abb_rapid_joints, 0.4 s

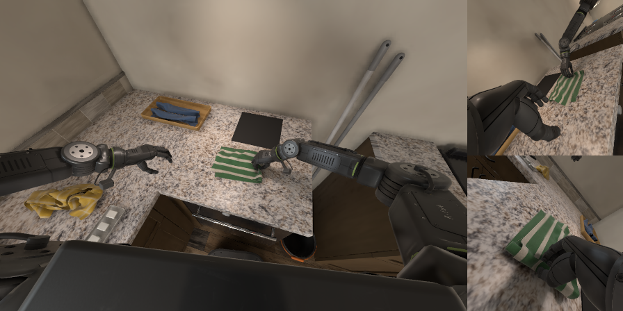R joints 63 36 -93 83 97 -37 -50, 506 -76 927, 5 1 -100, 14 99 2, 6, tips 14 34 101, 18 52 104, 3 53 104, -11 52 102, -23 54 92. L joints 19 100 -50 126 146 -16 -70, 381 280 1087, 13 -29 -95, -67 68 -30, 47, tips 13 -9 104, 18 -69 105, 3 -70 105, -11 -70 102, -23 -72 92. Torso joints 883. Base. Head 6 54. Camera 125 9 1543, 58 6 -81, 10 -100 0
T_ROB_R: MoveAbsJ [62.6,36.0,-93.4,82.5,97.4,-36.7,-49.6], vmax, fine, tool0;
T_ROB_R: g_MoveTo 5.7;
T_ROB_R: Set_thumb [14.1,34.3,101.4];
T_ROB_R: Set_index [17.7,51.9,104.0];
T_ROB_R: Set_middle [3.2,53.3,104.3];
T_ROB_R: Set_ring [-11.0,51.9,102.3];
T_ROB_R: Set_little [-23.5,53.5,92.2];
T_ROB_L: MoveAbsJ [19.2,99.8,-50.3,126.0,146.0,-16.3,-70.1], vmax, fine, tool0;
T_ROB_L: g_MoveTo 47.5;
T_ROB_L: Set_thumb [12.7,-9.3,104.3];
T_ROB_L: Set_index [18.0,-69.3,105.1];
T_ROB_L: Set_middle [3.3,-69.6,105.3];
T_ROB_L: Set_ring [-10.7,-69.9,102.3];
T_ROB_L: Set_little [-23.3,-71.6,91.9];
Set_torso [882.9];
Set_base [0.0,0.0,0.0];
Set_head [5.7,54.3];

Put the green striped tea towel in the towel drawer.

T_ROB_R: MoveAbsJ [62.1,35.6,-93.0,81.9,98.0,-36.5,-50.3], vmax, fine, tool0;
T_ROB_R: g_MoveTo 0.0;
T_ROB_R: Set_thumb [15.1,48.1,95.8];
T_ROB_R: Set_index [16.7,41.9,101.2];
T_ROB_R: Set_middle [3.2,47.2,102.4];
T_ROB_R: Set_ring [-11.0,49.6,102.3];
T_ROB_R: Set_little [-23.4,51.5,92.2];
T_ROB_L: MoveAbsJ [19.1,99.7,-50.1,125.9,145.9,-16.4,-69.9], vmax, fine, tool0;
T_ROB_L: Set_thumb [12.7,-9.1,104.3];
T_ROB_L: Set_index [18.0,-68.6,105.1];
T_ROB_L: Set_middle [3.3,-69.2,105.3];
T_ROB_L: Set_ring [-10.6,-69.2,102.4];
T_ROB_L: Set_little [-23.2,-71.1,91.9];
